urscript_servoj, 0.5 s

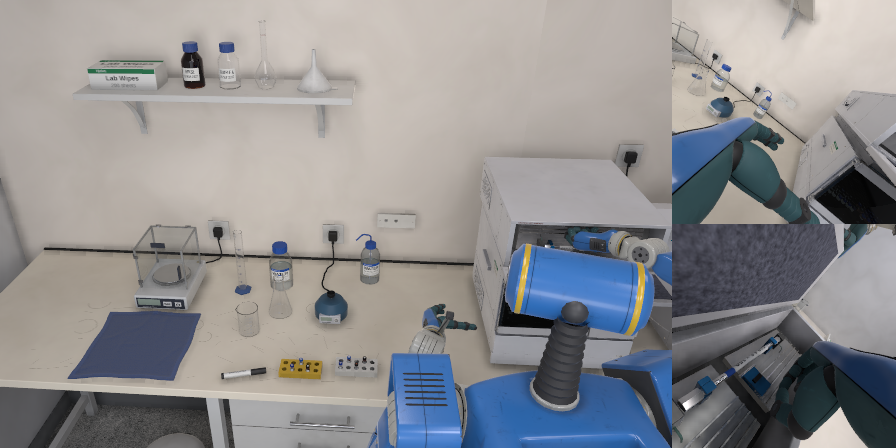R joints 53 89 -43 103 107 -13 -107, 696 -324 1375, 99 -11 -4, 11 98 -17, 0, tips 18 39 106, 19 51 107, 7 44 69. L joints 12 15 -20 131 8 -62 99, 552 28 1189, 45 -85 -27, -86 -50 12, 96, tips 15 12 123, 21 -106 124, 4 -106 125. Torso joints 760. Base. Camera -633 392 2131, 88 -3 -48, -4 -100 0
servoj([0.9239, 1.5521, -0.7568, 1.7937, 1.8659, -0.2245, -1.8611]) # right
rq_move(255) # right
set_thumb([0.018, 0.039, 0.106]) # right
set_index([0.019, 0.051, 0.107]) # right
set_middle([0.007, 0.044, 0.069]) # right
servoj([0.2026, 0.2609, -0.3484, 2.2837, 0.1441, -1.0815, 1.7272]) # left
rq_move(0) # left
set_thumb([0.015, 0.012, 0.123]) # left
set_index([0.021, -0.106, 0.124]) # left
set_middle([0.004, -0.106, 0.125]) # left
set_torso([0.760])
set_base([0.000, 0.000, 0.0000])

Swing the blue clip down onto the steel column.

servoj([0.9276, 1.4462, -0.7209, 1.6785, 1.8896, -0.2977, -1.9492]) # right
set_thumb([0.018, 0.040, 0.105]) # right
set_index([0.019, 0.049, 0.107]) # right
set_middle([0.007, 0.043, 0.069]) # right
servoj([0.2032, 0.2601, -0.3492, 2.2833, 0.1433, -1.0817, 1.7272]) # left
set_base([0.000, 0.000, -0.0001])
